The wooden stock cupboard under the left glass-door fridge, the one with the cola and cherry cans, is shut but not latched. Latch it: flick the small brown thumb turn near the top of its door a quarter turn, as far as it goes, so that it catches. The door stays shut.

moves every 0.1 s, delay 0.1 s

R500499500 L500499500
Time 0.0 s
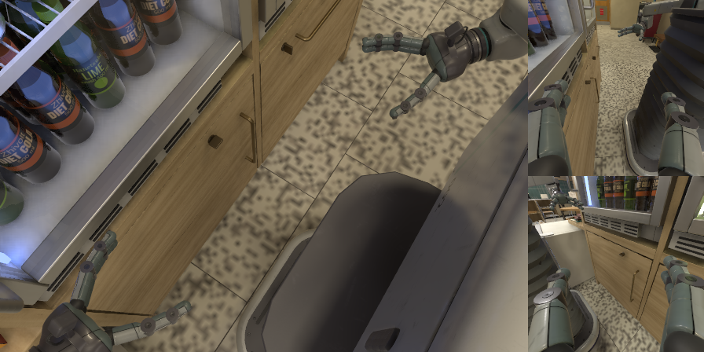C570 R552660360406523474473497596126t500425646i512574647m488574647e636610291 L454649267558533574579501438126t500575645i512426647m488426647e487622155

R495503498496501500500t500506500i500494500m500494500
R487509496491503500500t500512500i500489500m500489500
R477518492483505501500t500511500i500489500m500489500
R468526489476507501500t500509499i500490499m500490499
R461530487471508501500t500507500i500489500m500489500
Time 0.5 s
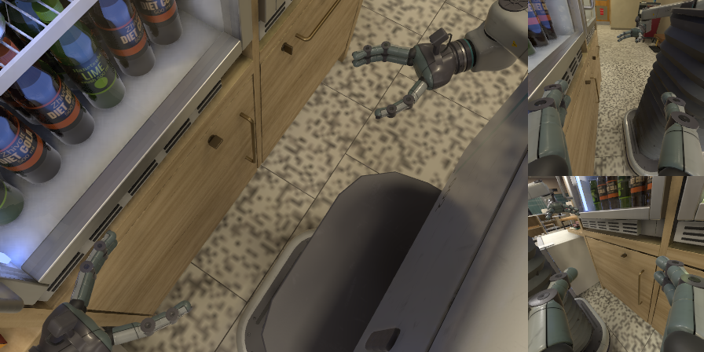C570 R545665358405518476478513597108t500437646i512562647m488562647e634612291 L454649267558533574579501438126t500575645i512426647m488426647e487622155

R459530488470509501500t500506500i500489500m500489500
R458530488470509501500t500506500i500488500m500488500
R459530487470509500500t500506500i500489500m500489500
R460529487471508500500t500507500i500489500m500489500
R458529487470509501500t500508500i500488500m500488500
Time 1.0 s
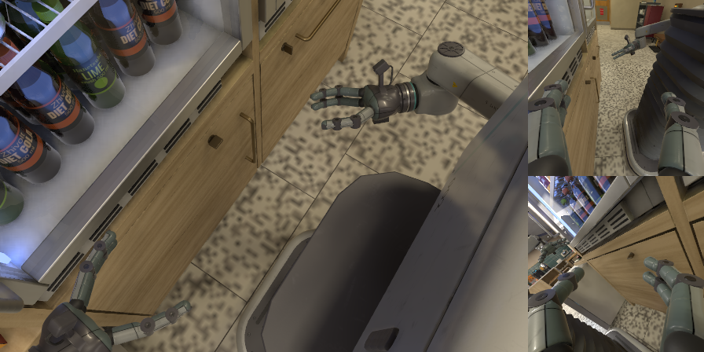C570 R522683350401504486492565575079t500447646i512544647m488544647e620624292 L454649267558533574578501438126t500575645i512426647m488426647e487622155

R458527489471509501500t500509500i500488500m500488500
R456527489470509500500t500509500i500488500m500488500
R456526490470508500500t500509500i500488500m500488500
R456525490470508500500t500509500i500495500m500495500
R459522491472508500500t500512500i500495500m500495500
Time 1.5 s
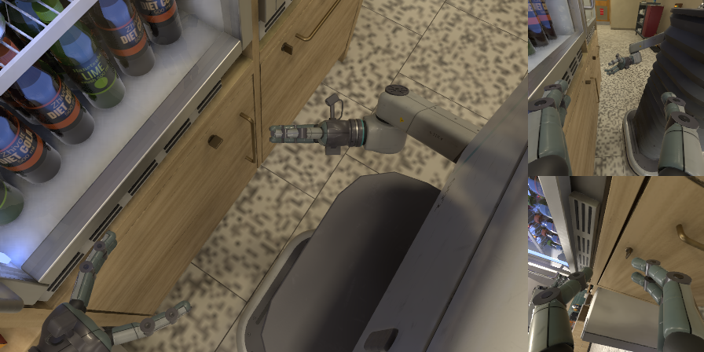C570 R501695346400499498498593537051t500459646i512528647m488528647e607630292 L454649267558533574579501438126t500575645i512426647m488426647e487622155

R463517493476507500500t500512500
R471512496481506500500t500503499i500496499m500496499
R478508497486505500500t500509497i500491497m500491497
R487505498492503500500t500502500i500499500m500499500
R493502499496501500500t500508499i500497500m500497500
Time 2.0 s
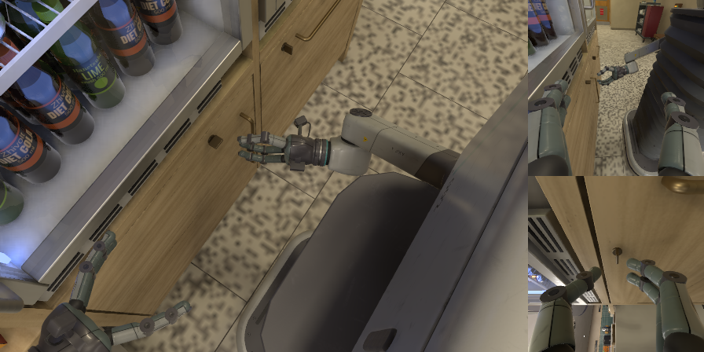C570 R485703343400500509500600502030t500474644i512521645m488521645e593635291 L454649267558533574578501438126t500575645i512426647m488426647e487622155

R498500500498500500500t500500501i500504501m500504501
Rt500500501
hold
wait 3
R501498500
R502498500
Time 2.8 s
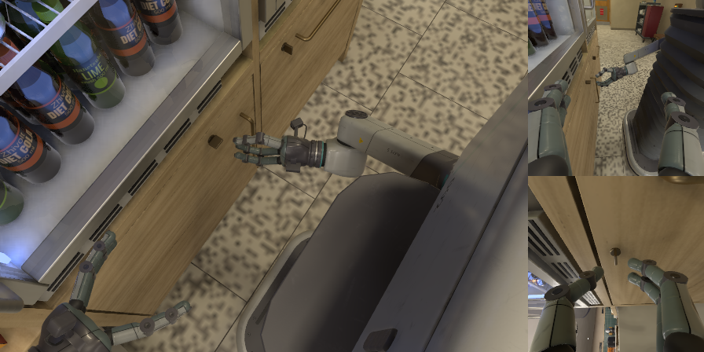C570 R484703343400500509500600500033t500474646i512524646m488524646e593635292 L454649267558533574579501438126t500575645i512426647m488426647e487622155

hold
hold
R500498501t500501500
R497498501t500506500i500496501m500496501
R493498501i500493501m500493501
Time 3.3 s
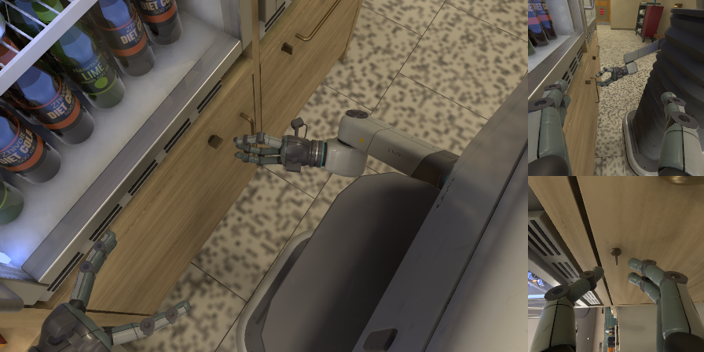C570 R484703343400500509500600500031t500476646i512524646m488524646e593635292 L454649267558533574578501438126t500575645i512426647m488426647e487622155

R488499501500501500500t500506500i500495500m500495500
R485499502t500506500i500494500m500494500
R484498502t500506500i500494500m500494500
R486499502t500506500i500494500m500494500
R488498502t500506500i500494500m500494500
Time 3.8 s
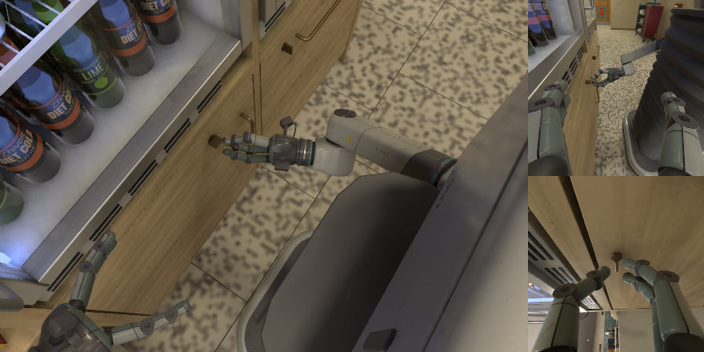C570 R477703344401500510500600500012t500485646i512515647m488515647e588636293 L454649267558533574579501438126t500575645i512426647m488426647e487622155

R491499501t500506500i500494500m500494500
R494499501t500506500i500494500m500494500
R496499500t500506500i500499500m500494500
Rt500505498i500495498m500496498
R499498500t500514492i500488494m500489494
Rt500522487i500481491m500482491
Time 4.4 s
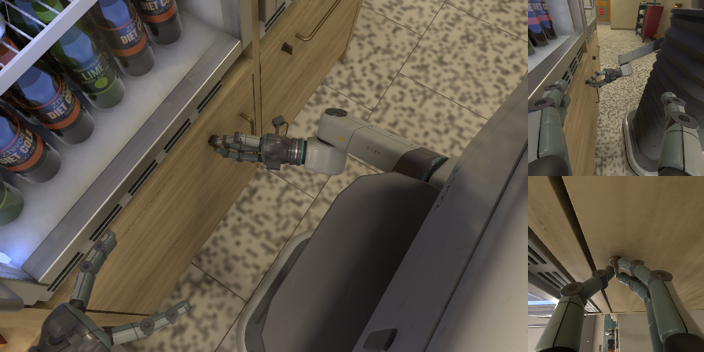C570 R474703344401500510500600500002t500491646i512510647m488510647e586637294 L454649267558533574578501438126t500575645i512426647m488426647e487622155

Rt500524485i500480490m500480490
Re503500504
Re509501511
Re514501519
Rm500480490e515501523
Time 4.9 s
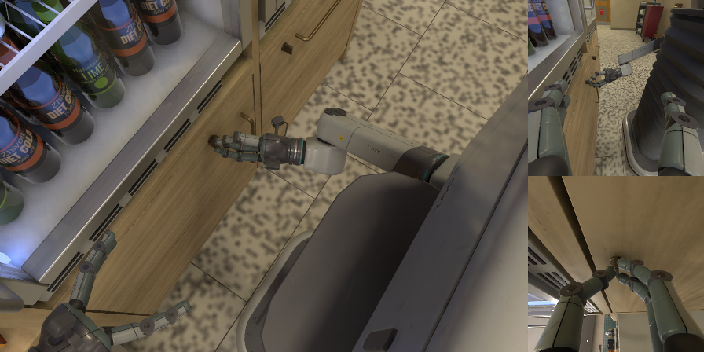C570 R473703344401500510500600500000t500492645i512509646m488509646e587637296 L454649267558533574579501438126t500575645i512426647m488426647e487622155

Re514500524
Re512500524
R500498500503500498500
R500498500510500494500
R500497500520500488500
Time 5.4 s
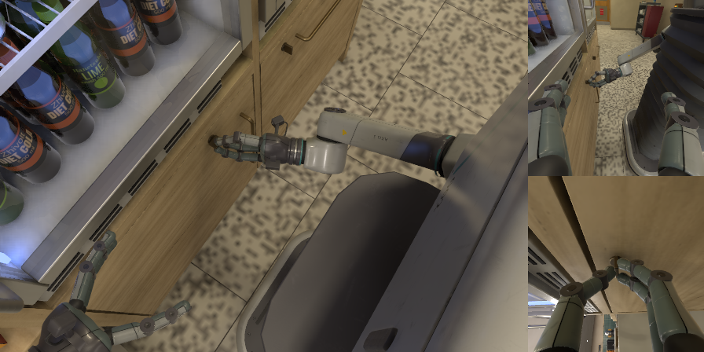C570 R473703344401502511503600503000t500492645i512509646m488509646e595636306 L454649267558533574578501438126t500575645i512426647m488426647e487622155

R499496500529499481500
R498497499536499477500e527492514
R498496499539500475500
R497495499541501475500e519490557
R497496498544500473500e504490566
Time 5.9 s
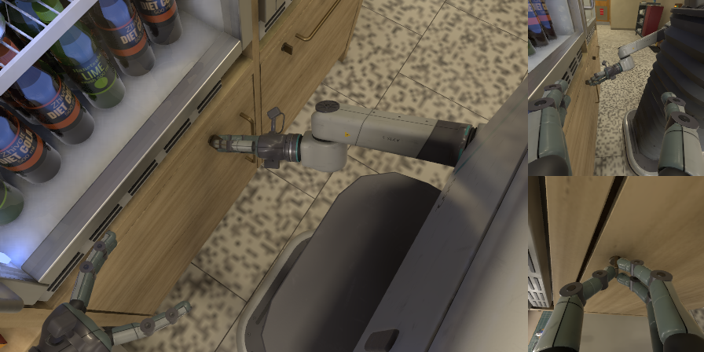C570 R473702344406530519535576554000t500492645i512509646m488508646e607632319 L454649267558533574578501438126t500575645i512426647m488426647e487622155

R498497498546500471500e490495551
R498498498543500471500
R498499498540500474500
R498499499531499480500
R499499499522500485500
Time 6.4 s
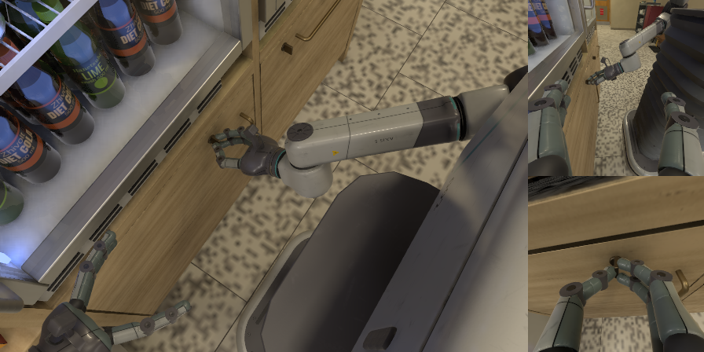C570 R473702343425545549554499584000t500492645i512509646m488508646e600633331 L454649267558533574578501438126t500575645i512426647m488426647e487622155

R499499500512500492500
R500499501505500497500i500478490m500483492
R500499501
hold
Rt500518490i500482492m500487494
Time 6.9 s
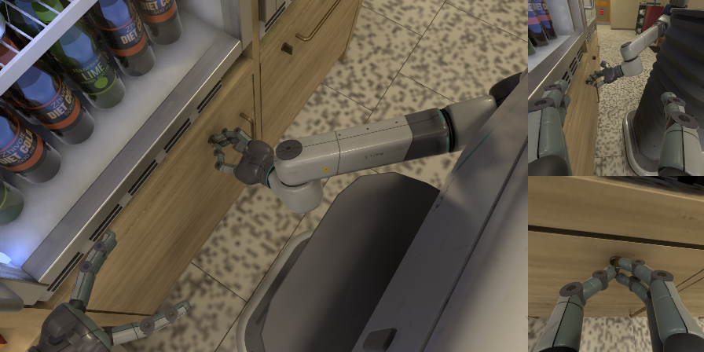C570 R473702343430544556553481583000t500492645i512511647m488507646e598634329 L454649267558533574579501438126t500575645i512426647m488426647e487622155

Rt500506497i500494498m500496498
R500498501t500499500i500501500m500501500
R500497501t500499500i500501500m500501500
R500496501
R501496500
R503495499500499500500t500499500i500502500m500502500
R510494497498496501500t500491500i500508499m500510500
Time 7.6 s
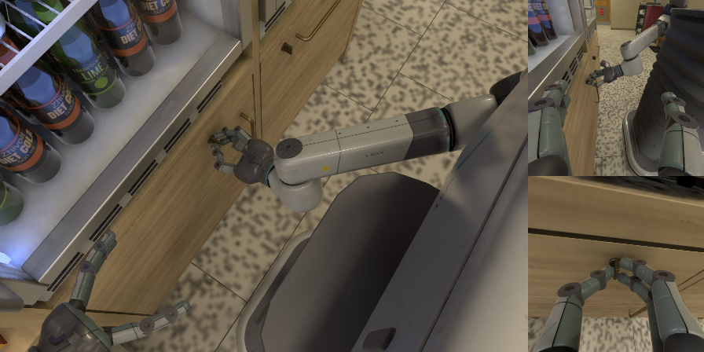C570 R472701343430544555553481583004t500489645i512513647m488509646e598634330 L454649267558533574578501438126t500575645i512426647m488426647e487622155

R518493497496493501500t500483499i500513499m500516500
R528490501494489502500t500481499i500516499m500518500
R536487506492485502500t500482500i500517500m500518500
R539486513491483503500t500483500i500518500m500518500
R538486518491482503500t500483501i500518500m500519500
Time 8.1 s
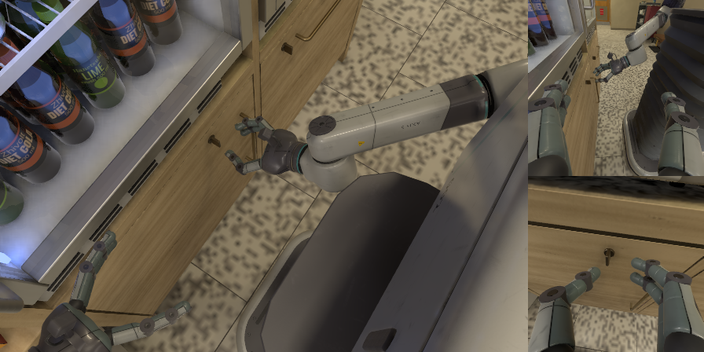C570 R487696345419547534535492593052t500465645i512534647m488533646e614620346 L454649267558533574578501438126t500575645i512426647m488426647e487622155

R536487521491483503500t500482500i500519500m500519500
R534488523492483502500t500482500i500519500m500519500
R528490520493486502500t500487500m500514500
R519492514495490502500
R511496507497494501500t500497500
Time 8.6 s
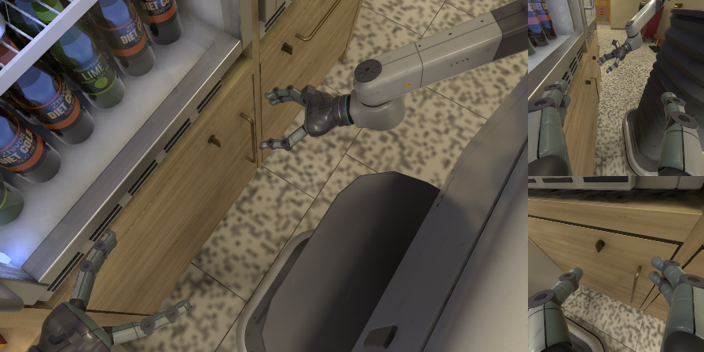C570 R500691353412547508511505599097t500442646i512557647m488557647e624603360 L454649267558533574578501438126t500575645i512426647m488426647e487622155

R505498503
hold
hold
hold
hold
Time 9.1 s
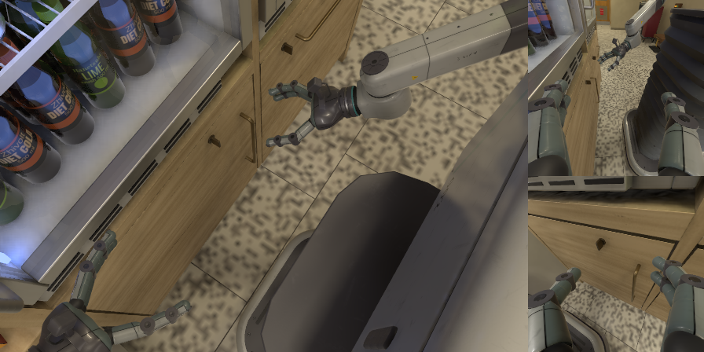C570 R502691355412547504508507599100t500441646i512558647m488558647e626600360 L454649267558533574579501438126t500575645i512426647m488426647e487622155

R500498499
hold
hold
R500499499
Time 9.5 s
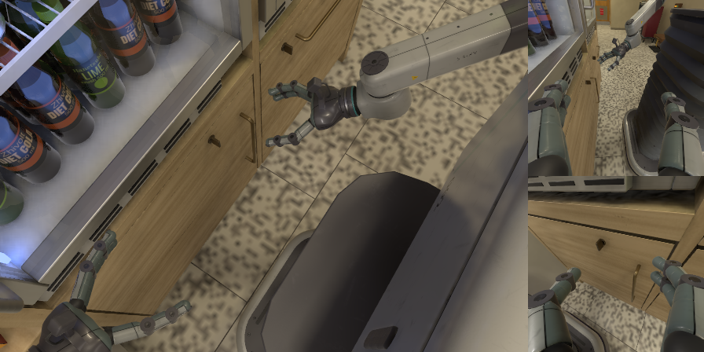C570 R502691355412547504508507599100t500441646i512558647m488558647e626600360 L454649267558533574578501438126t500575645i512426647m488426647e487622155

hold
hold
hold
hold
hold
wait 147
done
